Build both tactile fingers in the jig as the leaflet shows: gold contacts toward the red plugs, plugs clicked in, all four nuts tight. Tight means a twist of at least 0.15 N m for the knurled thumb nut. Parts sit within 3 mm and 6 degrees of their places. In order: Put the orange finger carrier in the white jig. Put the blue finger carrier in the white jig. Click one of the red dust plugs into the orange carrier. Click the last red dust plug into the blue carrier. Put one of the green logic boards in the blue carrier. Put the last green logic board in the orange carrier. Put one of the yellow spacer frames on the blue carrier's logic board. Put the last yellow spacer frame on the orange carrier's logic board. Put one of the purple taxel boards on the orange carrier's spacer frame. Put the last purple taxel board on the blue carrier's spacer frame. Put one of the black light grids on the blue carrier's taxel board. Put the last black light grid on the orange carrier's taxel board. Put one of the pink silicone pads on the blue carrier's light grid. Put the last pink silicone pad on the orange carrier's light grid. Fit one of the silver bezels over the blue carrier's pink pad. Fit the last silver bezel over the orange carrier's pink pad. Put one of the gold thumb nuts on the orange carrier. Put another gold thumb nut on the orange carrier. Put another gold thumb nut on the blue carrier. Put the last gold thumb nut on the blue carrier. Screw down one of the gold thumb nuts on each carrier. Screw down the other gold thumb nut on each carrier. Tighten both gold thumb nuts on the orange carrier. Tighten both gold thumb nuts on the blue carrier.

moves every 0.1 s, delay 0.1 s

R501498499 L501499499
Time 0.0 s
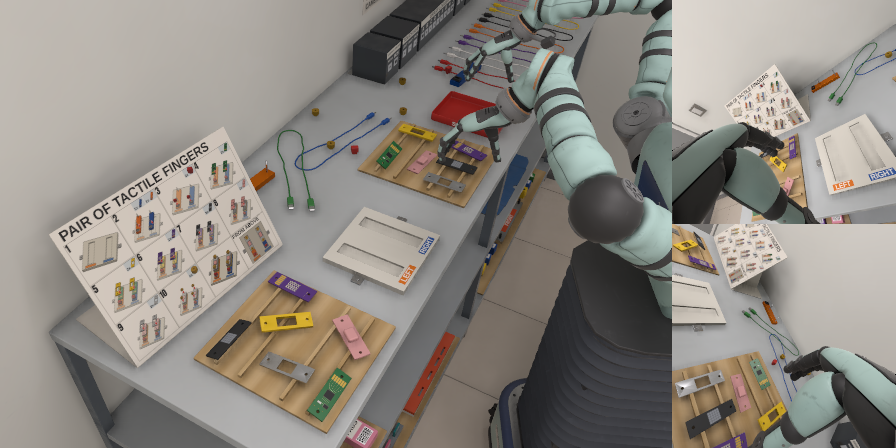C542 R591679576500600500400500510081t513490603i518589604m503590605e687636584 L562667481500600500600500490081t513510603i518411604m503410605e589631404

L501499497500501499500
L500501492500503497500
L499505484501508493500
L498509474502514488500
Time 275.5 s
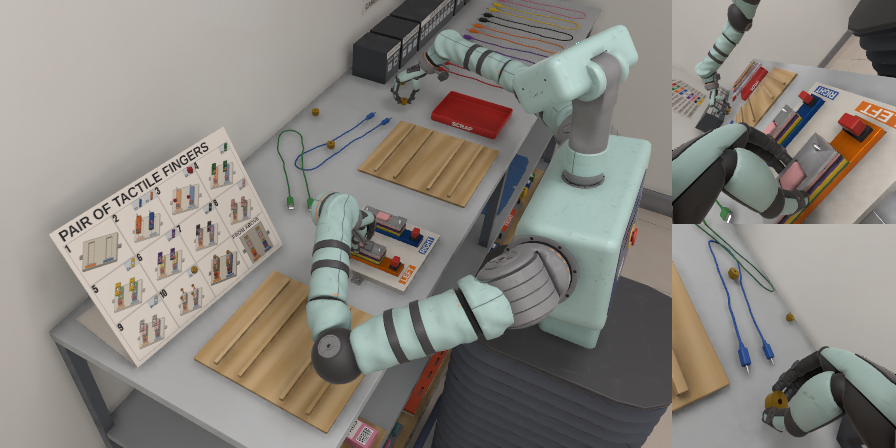C542 R551736644497600501401497516016t513525604i518554605m503554605e622691586 L516734493499600509449507414030t512482605i517440605m504440605e503708399

L500499498
hold
L501499499
L502500500500500501500
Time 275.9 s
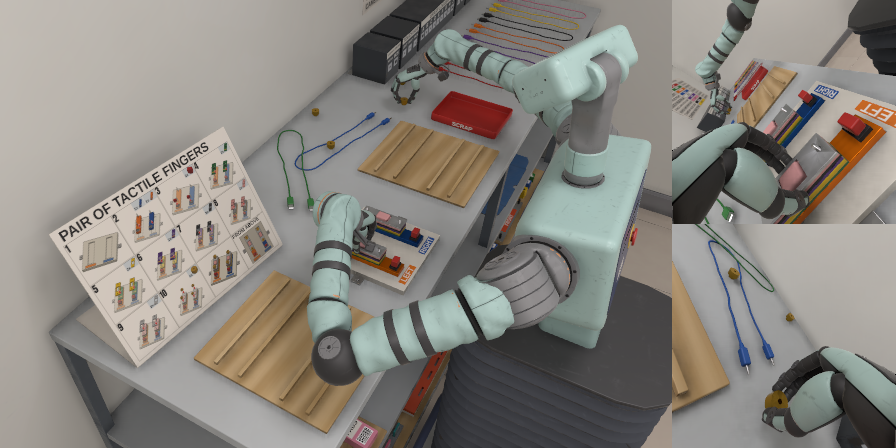C542 R552736644497600501401497516016t513525604i518554605m503554605e622691586 L516734493499600509449507414029t512482605i517440605m504440605e503708399

L500500499
L499499498i500506499m500504498
L500499499
L501500500
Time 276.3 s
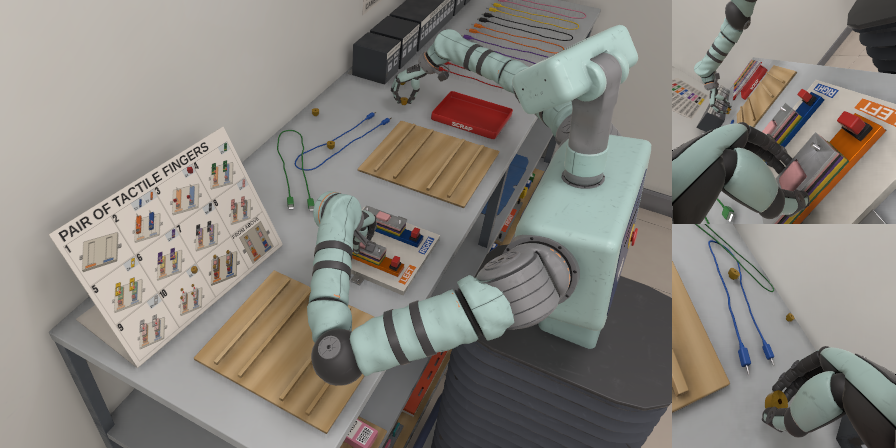C542 R552736644497600501401497516016t513525604i518554605m503554605e622691586 L515735493498600509449507414030t512482605i518440605m504440605e503708400

L501500499
hold
hold
R500488496 Lt501491498i500505499m500504499
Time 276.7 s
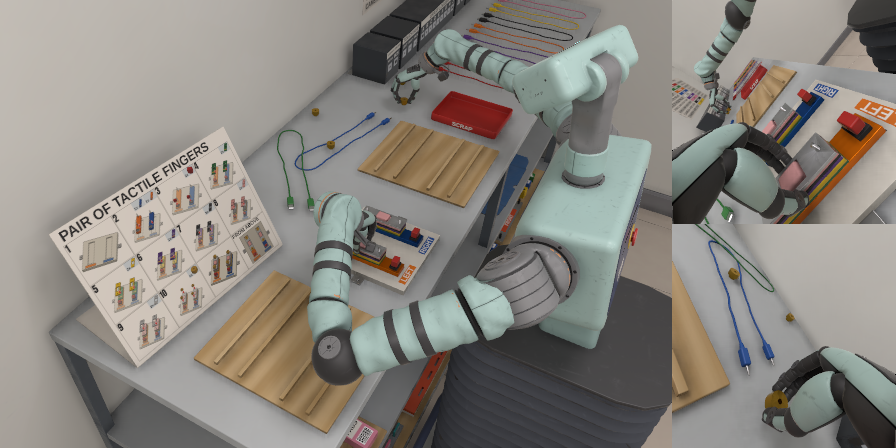C542 R552736644497600501401497516016t513525604i518554605m503554605e622691586 L516735493498600509449506414030t512482605i518440605m504440605e503709400

R498479491500498500500 Lt500497500i500502500m500501500
R494477477500496500500e514488502 Lt500501500i500499500m500499500
R490480463500496500500 Lt500501500i500498500m500498500
R488487453500495500500t501509497 Lt500502500i500498500m500498500
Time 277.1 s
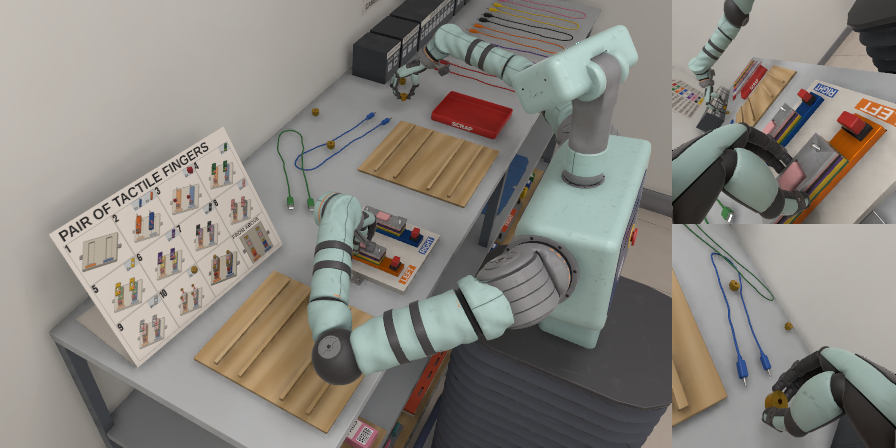C542 R549729638497600501401497513016t513525604i518554605m503554605e629686587 L516735493498600509449506414032t512484605i518439605m504439605e503709400

R487494449500495501500t501510497i499493498m500497499 L500497498t500502500i500497500m500497500
R486498448500495501500t501511497 L500490498t500505500i500495500m500496500
R485499448499495500500i499492498 L499482496500498500500t500504500
R485498448499495500500 L491481484499492500500
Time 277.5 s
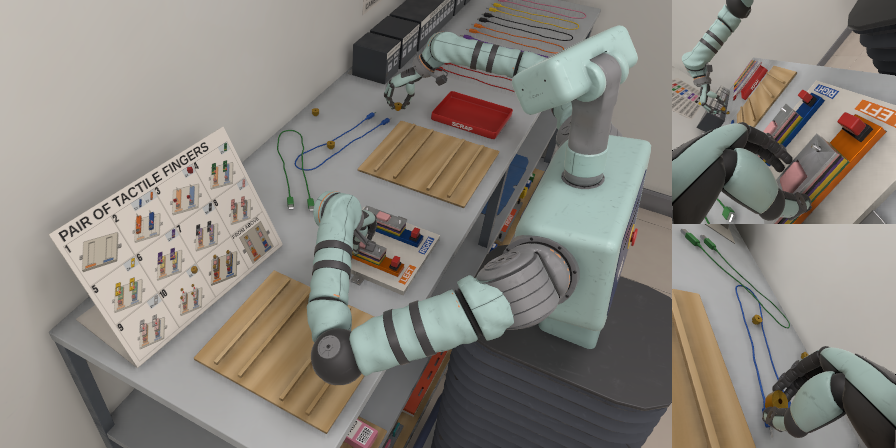C542 R543727616497600502400497506016t513525604i517554605m503554605e635684587 L515732493498600509449507414039t512487605i518435605m504435605e502706399

R485498448499494500500 L482484471498487499500m500499500
R486498448500494500500 L478488463498485499500t501500499m500499500
R486498448500495500500 L475491459498484499500e508487461
R485498449499495501500 L474493459497484499500t501500500
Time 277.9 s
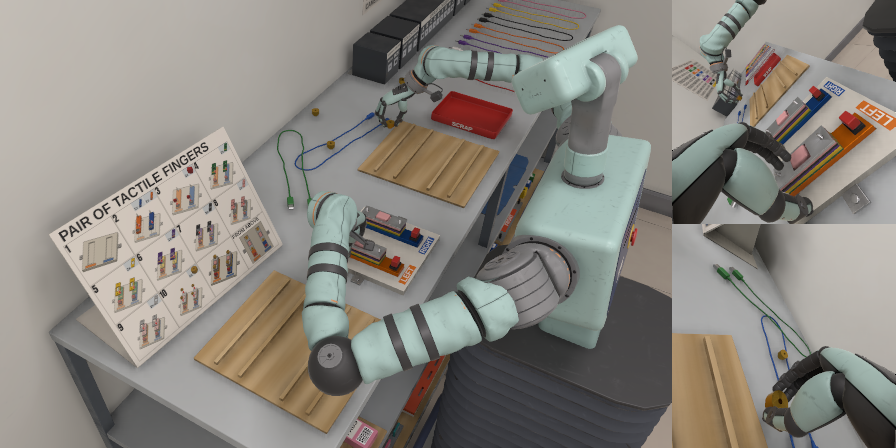C542 R536727594497600502400497498016t513526604i517554605m503554605e633684587 L507726480497600506467505406042t512488604i518434605m504434605e503699383

R485499449500495500500 L475494459497485498500
R486498450500495500500 L476494461498485498500
R486498450499495500500 L477494463498485499500
R486498450500495500500 L482495470498488499500
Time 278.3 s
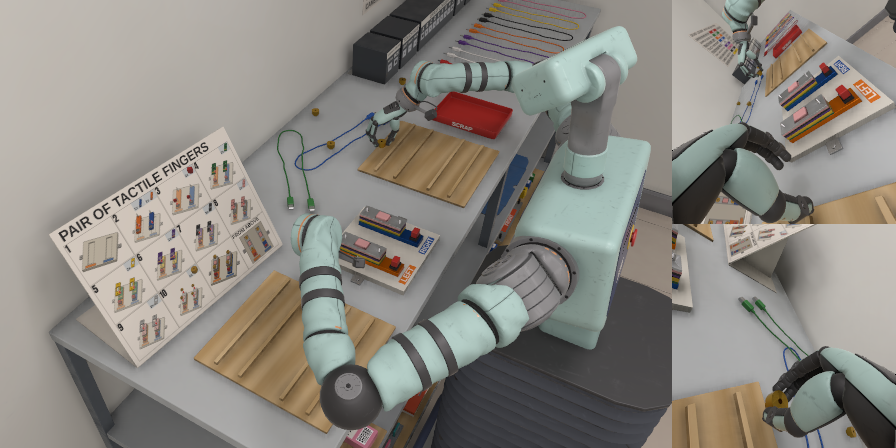C542 R529727573497600502400497491016t513526604i517554605m503554605e625687587 L496724463499600502490502400043t513489605i518434605m504433605e509691367

R486499450500495500500 L488496480498492499500
R486499451500495501500 L494498490
R486498451500495501500
R487498450500495500500
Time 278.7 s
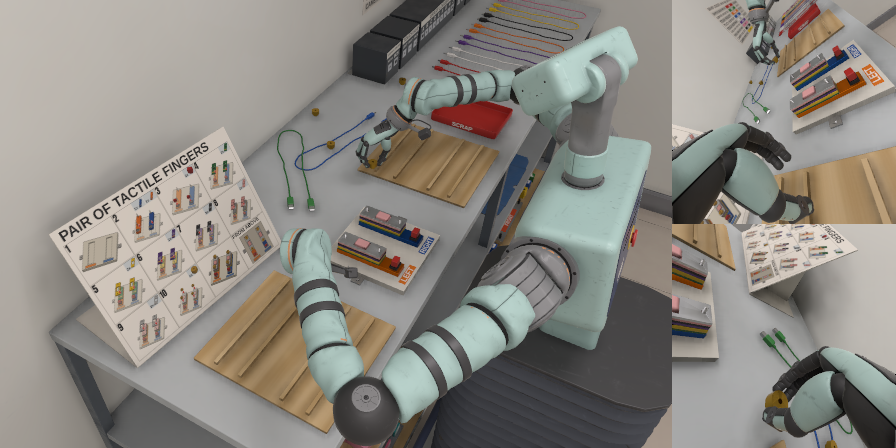C542 R522727551497600502401497483016t513526604i517554605m503554605e612691584 L491723455500600500500500400043t513489605i518434605m504433605e511688363

R487499450500494500500
R486499450500495500500 L501498499
R486498450500495500500
R487498451500495501500t500509497i500493497
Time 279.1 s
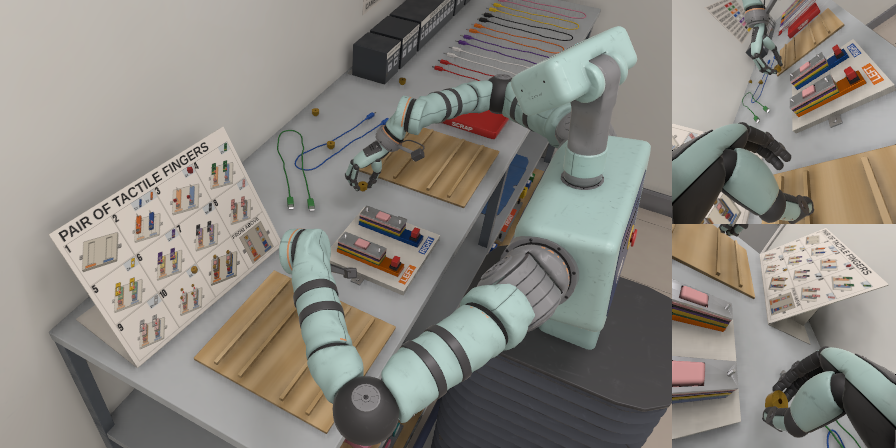C542 R516727529497600502403498476016t513526604i517554605m503554605e595693578 L491723455500600500500500400043t513489605i518434605m504433605e511688363

R487498451500495501500t500510497i500492497m501496498
R487498452500495501500i500493498
R488498454500495500500
R491499464500496500500t501511497m500497499
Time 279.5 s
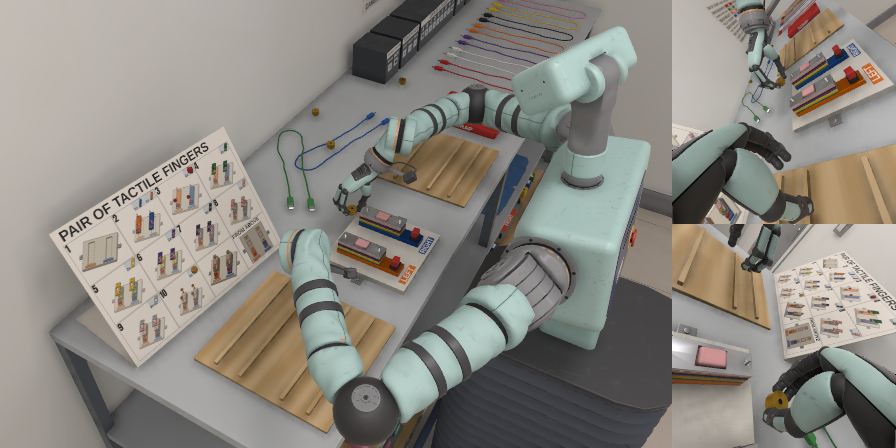C542 R509727507496600503405497468016t512525604i518554605m504553605e580694567 L491723455500600500500500400043t513489605i518434605m504433605e511688363

R494498475
R498498487499499501500
hold
hold
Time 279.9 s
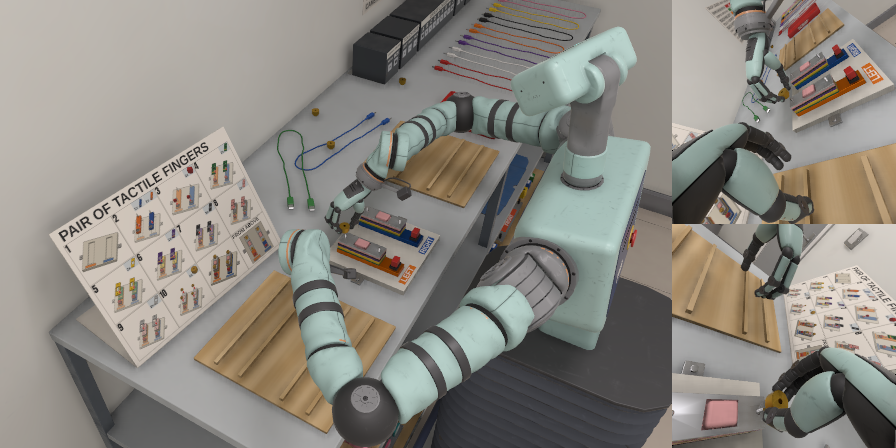C542 R506727497496600502406497465016t512525604i518554605m504554605e575694562 L491723455500600500500500400043t513489605i518434605m504433605e511688363

hold
hold
hold
R502499501
R502499503 L502498501
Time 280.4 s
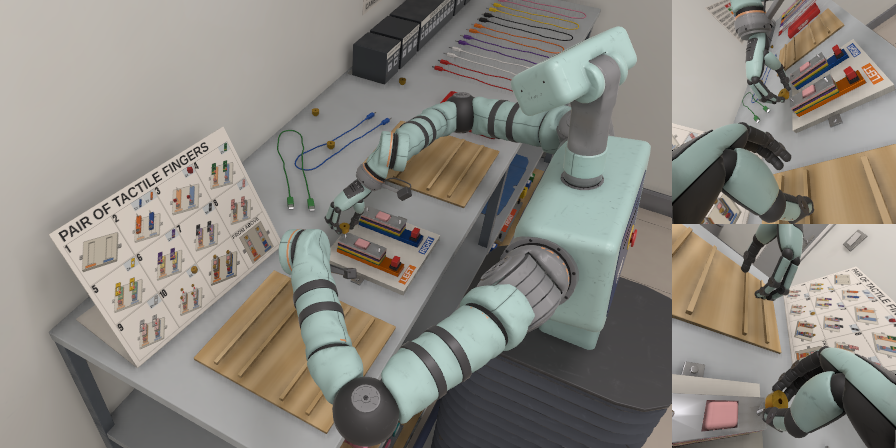C542 R506727498496600502406497465016t512525604i518554605m504554605e576694563 L491723455500600500500500400043t513489605i518434605m504433605e511688363

hold
hold
hold
R502501500
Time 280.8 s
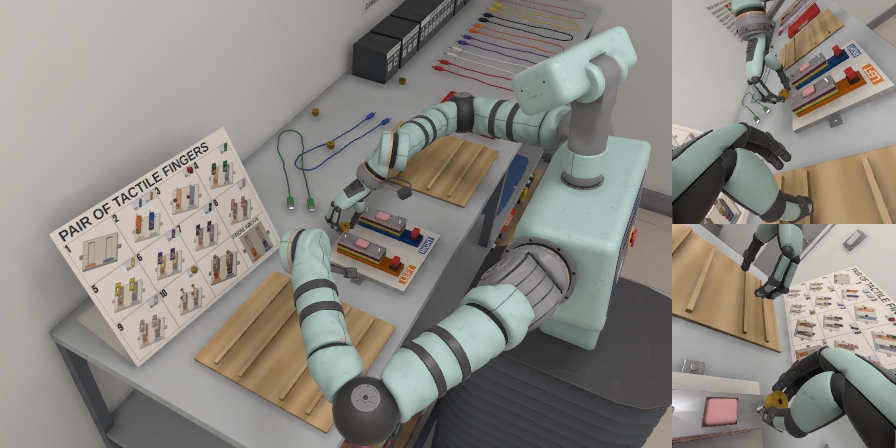C542 R506727498496600502406497465016t512525604i518554605m504554605e576694563 L491723455500600500500500400043t513489605i518434605m504433605e511688363

R503504501
R503504501
R502502501
hold
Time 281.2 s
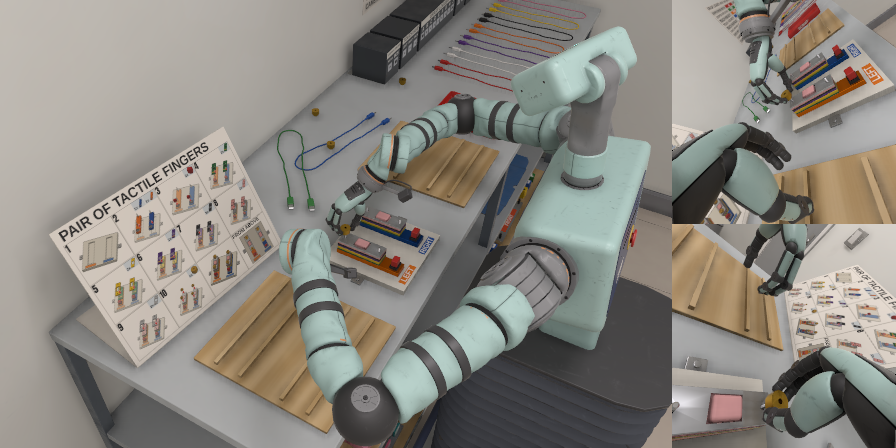C542 R507729499496600502406497465016t512525604i518554605m504554605e577696563 L491723455500600500500500400043t513489605i518434605m504433605e511688363

R502499501
R502499500
R502499499
R501499499
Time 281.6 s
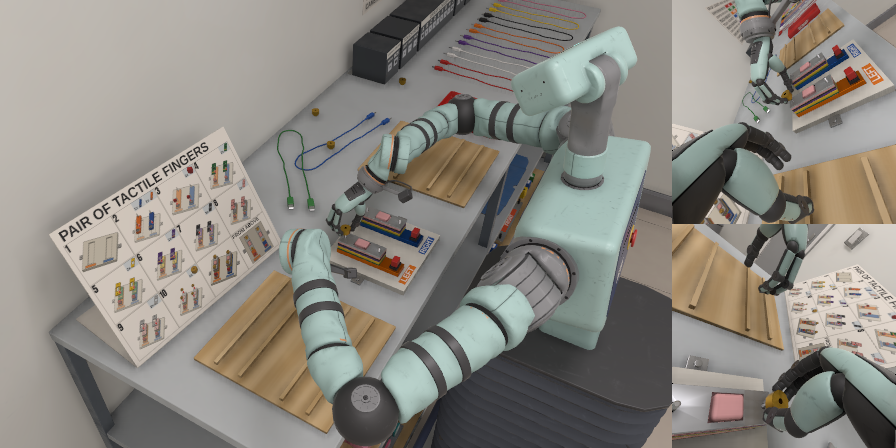C542 R507729498496600502406497465016t512525604i518554605m504554605e577696563 L491723455500600500500500400043t513489605i518434605m504433605e511688363

R500499499
R500499500
R500499502
R501500502
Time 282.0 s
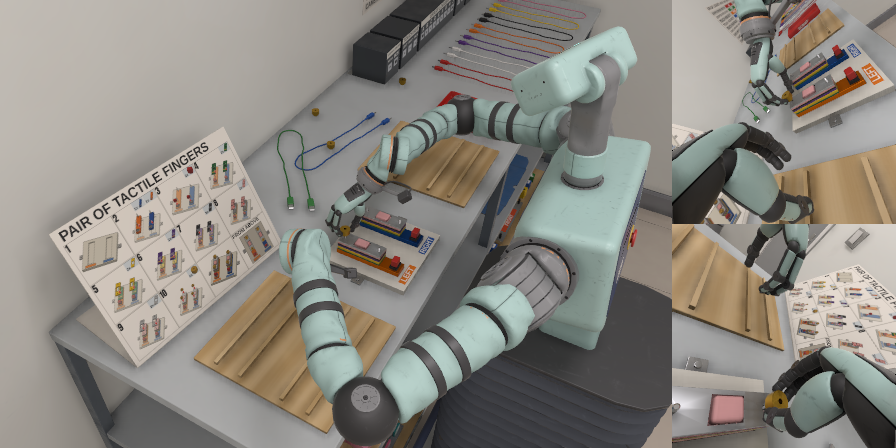C542 R506729498496600502406497465016t512525604i518554605m504554605e576696563 L491723455500600500500500400043t513489605i518434605m504433605e511688363

R502501501
R502500500
hold
hold
